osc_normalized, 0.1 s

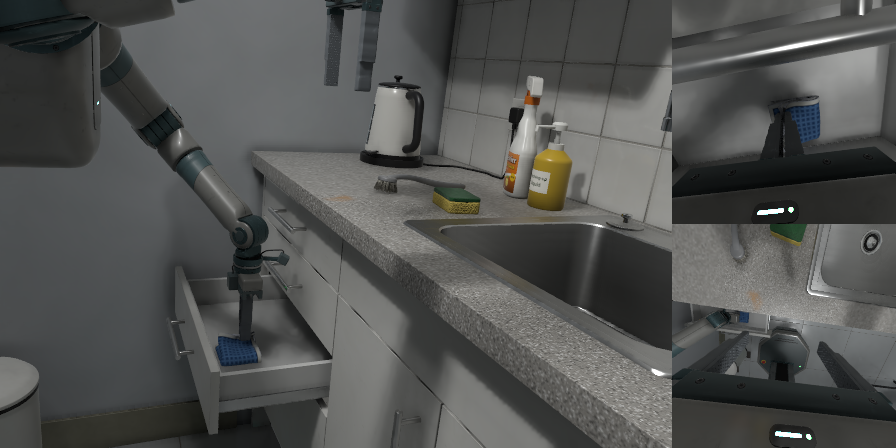R 517 69 1142, 0 0 -100, 0 -100 0, 128. L 444 392 520, 0 0 -100, -2 -100 0, 4. Camera 137 -838 1168, 38 89 -27, 93 -37 9

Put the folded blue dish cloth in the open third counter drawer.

[0.000, 0.000, 0.000, 0.000, 0.000, 0.000, -1.00, 0.001, 0.003, -0.004, 0.000, 0.000, 0.000, 1.00]
